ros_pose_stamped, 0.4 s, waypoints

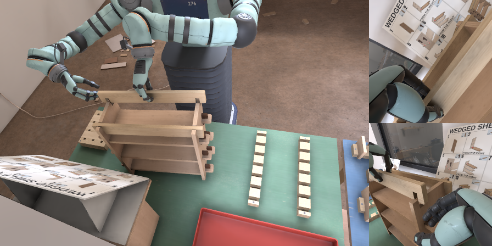R 527 -219 1129, -34 71 -62, 90 43 0, 20, tips 13 23 104, 18 55 105, 3 56 105. L 552 -7 1154, 5 13 -99, -100 -4 -5, 7, tips 11 -29 104, 13 -48 106, 3 -48 105. Base. Camera 991 298 1692, -53 -26 -81, -23 96 -15
right_pose: {position: {x: 0.5269, y: -0.2186, z: 1.1291}, orientation: {x: -0.482, y: -0.759, z: -0.235, w: 0.370}}
right_gripper: {position: 0.0202}
right_thumb: {thumb_x: 0.0130, thumb_y: 0.0228, thumb_z: 0.1042}
right_index: {index_x: 0.0177, index_y: 0.0555, index_z: 0.1052}
right_middle: {middle_x: 0.0034, middle_y: 0.0557, middle_z: 0.1052}
left_pose: {position: {x: 0.5520, y: -0.0073, z: 1.1536}, orientation: {x: -0.720, y: 0.691, z: 0.027, w: 0.063}}
left_gripper: {position: 0.0066}
left_thumb: {thumb_x: 0.0105, thumb_y: -0.0288, thumb_z: 0.1045}
left_index: {index_x: 0.0134, index_y: -0.0477, index_z: 0.1057}
left_middle: {middle_x: 0.0026, middle_y: -0.0483, middle_z: 0.1045}
base: {forward: 0.0000, left: 0.0000, turn_left: 0.000}

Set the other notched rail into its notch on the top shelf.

right_pose: {position: {x: 0.5265, y: -0.2189, z: 1.1293}, orientation: {x: -0.482, y: -0.759, z: -0.234, w: 0.369}}
right_thumb: {thumb_x: 0.0131, thumb_y: 0.0227, thumb_z: 0.1042}
right_index: {index_x: 0.0173, index_y: 0.0558, index_z: 0.1050}
right_middle: {middle_x: 0.0033, middle_y: 0.0560, middle_z: 0.1053}
left_pose: {position: {x: 0.5517, y: -0.0081, z: 1.1433}, orientation: {x: -0.722, y: 0.690, z: 0.013, w: 0.049}}
left_gripper: {position: 0.0000}
left_thumb: {thumb_x: 0.0119, thumb_y: -0.0481, thumb_z: 0.0975}
left_index: {index_x: 0.0163, index_y: -0.0324, index_z: 0.1002}
left_middle: {middle_x: 0.0029, middle_y: -0.0450, middle_z: 0.1032}
